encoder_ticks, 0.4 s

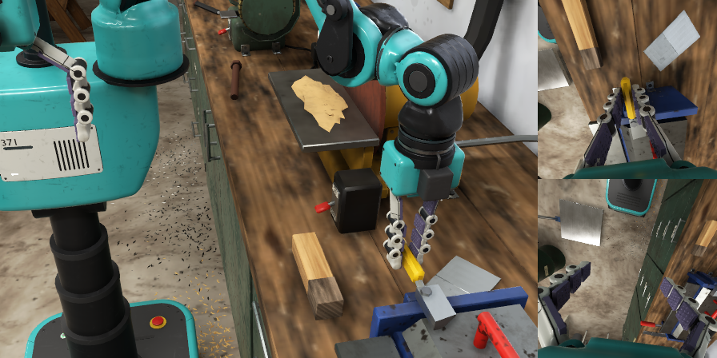R joints -27 20 111 0 90 27, 499 63 1253, 0 0 -100, 0 100 0, 116. L joints 33 46 136 0 90 -31, 518 504 1050, 0 1 -100, -4 100 1, 17. Torso joints 349. Camera 1062 211 1567, -81 16 -56, 19 98 1
1740,2271,3315,2048,3071,2356,116,2429,2569,3592,2043,3069,1692,17,349

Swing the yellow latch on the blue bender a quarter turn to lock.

1739,2271,3315,2047,3071,2357,116,2430,2566,3591,2047,3067,1704,75,349
